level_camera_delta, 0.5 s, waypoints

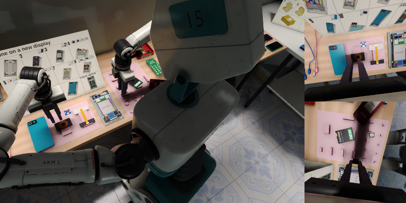R -57 773 612, -2 100 2, 53 2 -85, 23. L -318 765 428, 0 100 0, 85 0 53, 18. Base. Camera 1665, 10 81 58, 99 -12 0

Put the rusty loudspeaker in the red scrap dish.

R551501689506500503496 B500500500
